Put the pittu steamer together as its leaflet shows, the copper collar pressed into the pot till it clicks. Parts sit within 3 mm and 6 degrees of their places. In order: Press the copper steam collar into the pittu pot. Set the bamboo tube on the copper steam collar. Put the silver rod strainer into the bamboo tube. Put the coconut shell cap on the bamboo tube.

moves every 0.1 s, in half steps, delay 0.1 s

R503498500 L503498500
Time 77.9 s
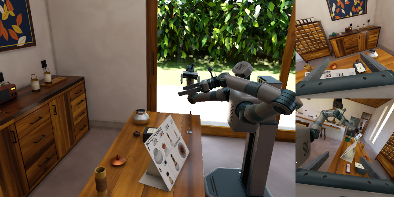C520 R583630701486526405401488512128e611691790 L549610590411535530533504594128e661595503

B500500496
B500500485
B500500471
B500500458
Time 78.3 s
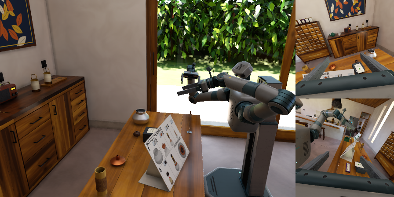C520 R585630704483526405402488515128e614691791 L547610594412535533536503593128e658595504

B500500446
B500500437
B500500431
B500500428
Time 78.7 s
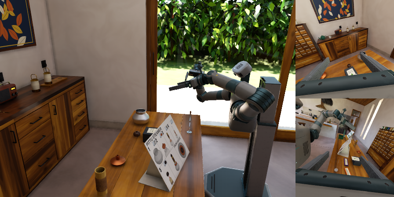C520 R595630721467526409406488531128e636691801 L539610619419535547552504585128e635595510

B500500428
B500500432
B500500439
B500500448
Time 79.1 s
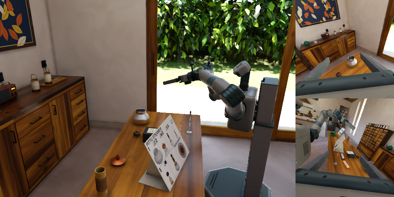C520 R612630739448526419415488551128e670691809 L536610652431535563569504573128e606595525

B500500459
B500500472
B500500487
hold
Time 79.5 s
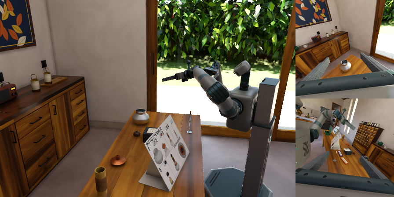C520 R622630747440526425421488560128e690691810 L537610668438535570576504565128e591595536

hold
L482508487500494497500
L461518475501486493500
L431530459499478489500
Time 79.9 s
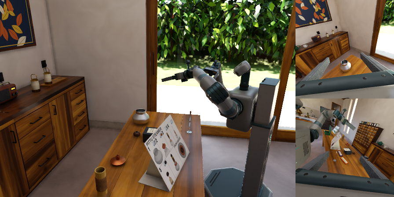C520 R622630747440526425421488560128e691691810 L535610667438536569575503566128e590595537

L411542446501470484500
L396550436501464482500
L389556429500462479500e475510510
L387558425500460479500e474506514
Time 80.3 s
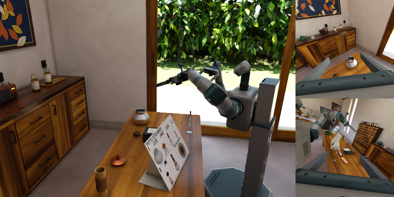C520 R622630747440526425421488560128e691691810 L520618658430542558563496578128e588597537

L389558423500458479500e475500518
L393560422498458479500e476492524
L397560423499456477500
L403560423499456477500
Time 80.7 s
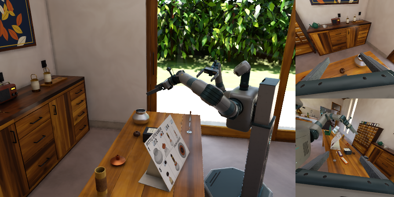C520 R622630747440526425421488560128e691691810 L501628646425552541542489590128e584599539

L406560423500456479500
L411560422499458480500
L417560422499458480500
L422560422500458479500
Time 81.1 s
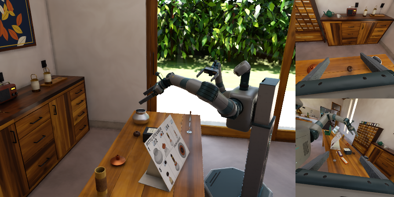C520 R622630747440526425421488560128e691691810 L484639633424562522517485597128e579596544

L427558423500458479500
L431558424499458477500
L434560424499458477500
L435560422499460480500
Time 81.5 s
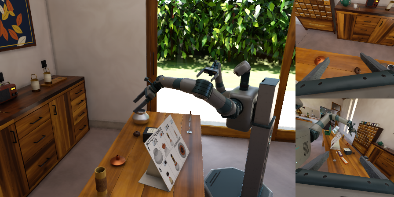C520 R622630747440526425421488560128e691691810 L471649620430572504491485598128e574594551

L436564418499464483500
L438570411501466484500
L437576405499470486500
L441580401499470486500
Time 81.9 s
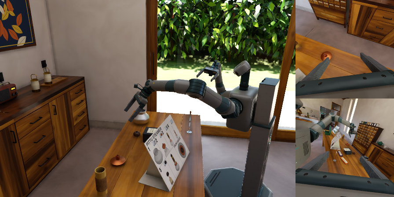C520 R622630747440526425421488560128e691691810 L460661606439579490468487594128e567595558

L447582398499472486500
L454584396499472486500
L464586394499470486500
L472588394499470486500
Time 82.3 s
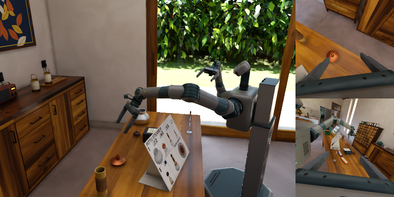C520 R622630747440526425421488560128e691691810 L450676589450584481452491587128e559603561

L481588393499468486500
L491584397499470486500
L500576405499472486500
L505560423499478489500
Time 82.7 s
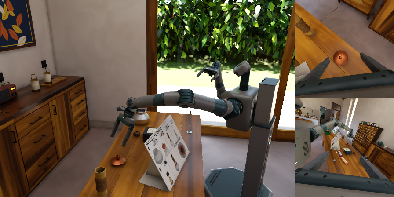C520 R622630746440526425421488560128e691691810 L447691571462588473436496577128e553612564

L507544444500484492500
L505524467
L505508486499496499500
L504500496
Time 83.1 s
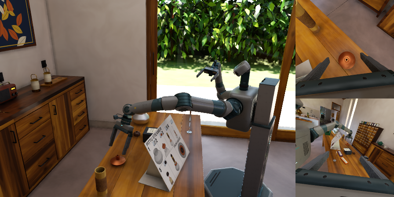C520 R622630746440526425421488560128e691691810 L447699562469590470430500571128e550618565

hold
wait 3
L503494503
L504492504
hold
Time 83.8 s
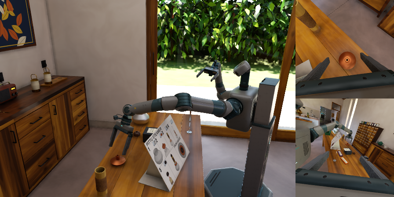C520 R622630746440526425421488560128e691691810 L447699562469590469430500571128e549618565

hold
hold
L501512501500500500460
L500530503500500500460
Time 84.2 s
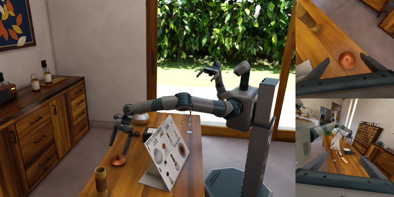C520 R622630746440526425421488560128e691691810 L447699562469590469430500571127e550618565

L499550504500500500460
L496562504500500500482
L496558504
L500548503
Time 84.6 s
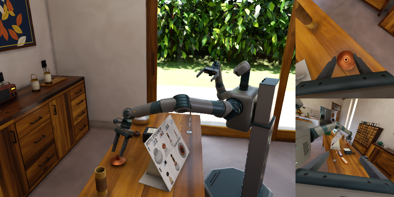C520 R622630746440526425421488560128e691691810 L447707563469590469430500571070e548621566

L501534501
L503524500
L501512501
hold
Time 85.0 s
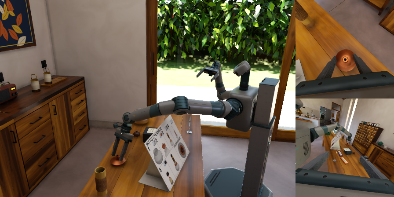C520 R622630746440526425421488560128e691691810 L446714563469590469430500571070e546624567

hold
hold
L503496500500500500460
L503498500500500500460
L503498500500500500460
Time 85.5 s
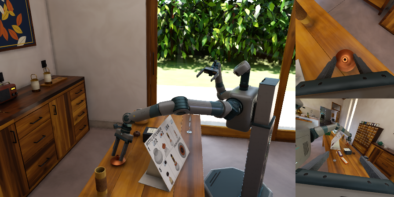C520 R622630746440526425421488560128e691691810 L446714563469590469430500571055e546625567

L503496500500500500460
hold
hold
hold
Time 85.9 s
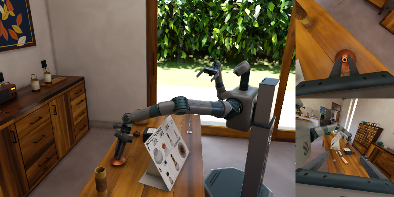C520 R622630746440526425421488560128e691691810 L446715563469590469430500571023e546625567

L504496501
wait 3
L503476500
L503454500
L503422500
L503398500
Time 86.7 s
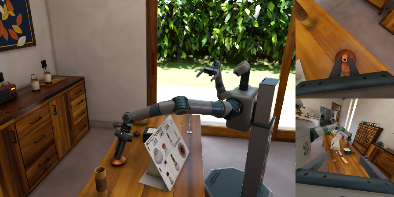C520 R622630746440526425421488560128e691691810 L446712563469590469430500571023e546624567

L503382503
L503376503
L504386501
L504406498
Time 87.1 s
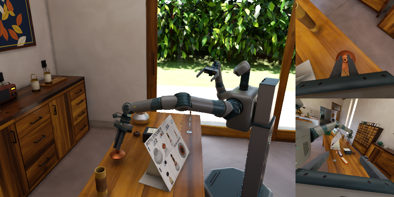C520 R622630746440526425421488560128e691691810 L446694563469590469430500571003e549617566

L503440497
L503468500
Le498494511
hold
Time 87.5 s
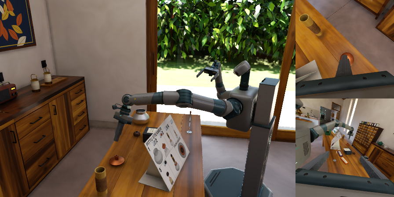C520 R622630747440526425421488560128e691691810 L446682563469590469430500571000e550613567

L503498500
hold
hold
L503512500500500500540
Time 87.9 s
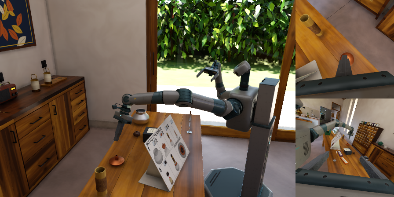C520 R622630746440526425421488560128e691691810 L446682563469590469430500571000e551612567

L500530500500500500540
L497556500500500500540
L494574500500502500537
L496580499
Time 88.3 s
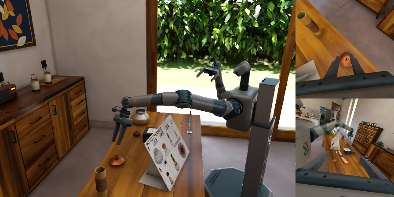C520 R622630747440526425421488560128e691691810 L446688563469590469430500571056e550614568

L497578500
L499562501500500503500
L500546500
L501524501
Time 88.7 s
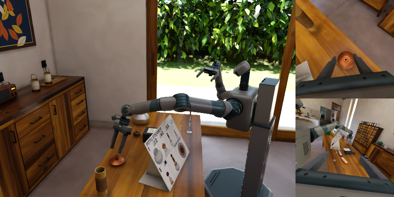C520 R622630746440526425421488560128e691691810 L444701563469590469430500571070e547620568

L503510500
hold
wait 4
L503496497
hold
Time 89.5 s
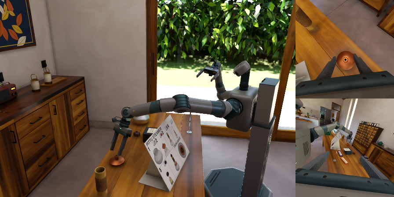C520 R622630746440526425421488560128e691691810 L444704563469590469430500571070e547621568

hold
hold
hold
L503514500
L503532500
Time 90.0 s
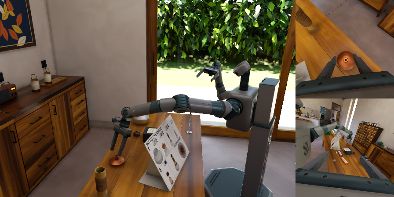C520 R622630746440526425421488560128e691691810 L444704563469590469430500571070e547621567

L504544501
L503546503
L501538501
L503528500
